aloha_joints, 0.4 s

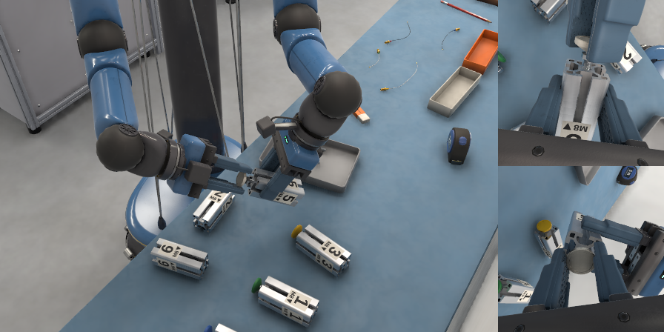R joints -7 31 67 59 -90 -18, 611 41 159, -2 86 -50, -48 43 76, 29. L joints -1 31 78 31 -106 102, 611 91 136, 0 -50 -87, -100 -1 0, 40. Torso joints 708. Camera 1245 -43 870, -68 11 -73, 16 99 0
[-0.025, 0.539, 1.370, 0.547, -1.845, 1.772, 0.42, -0.119, 0.544, 1.177, 1.035, -1.566, -0.310, 0.31, 0.708]

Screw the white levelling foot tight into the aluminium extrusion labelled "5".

[-0.025, 0.538, 1.372, 0.546, -1.848, 1.769, 0.00, -0.118, 0.540, 1.177, 1.047, -1.557, 0.645, 0.29, 0.708]
